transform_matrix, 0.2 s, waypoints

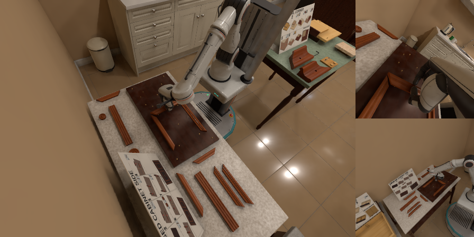R 550 2 63, 0 1 -100, -23 -97 -1, 0, tips 24 51 155, 26 79 158, 9 64 89, -14 60 80, -31 59 73. Base. Camera 907 449 873, -38 -35 -86, -76 64 7
matrix: 0.974 -0.227 -0.004 0.550 -0.227 -0.974 0.008 0.002 -0.005 -0.007 -1.000 0.063; gripper: 0.000; thumb: 0.024 0.051 0.155; index: 0.026 0.079 0.158; middle: 0.009 0.064 0.089; ring: -0.014 0.060 0.080; little: -0.031 0.059 0.073
base: 0.000 0.000 0.000

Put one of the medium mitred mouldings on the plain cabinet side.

matrix: 0.974 -0.225 -0.002 0.550 -0.225 -0.974 0.000 0.002 -0.002 0.001 -1.000 0.057; thumb: 0.025 0.060 0.151; index: 0.028 0.069 0.153; ring: -0.014 0.060 0.079
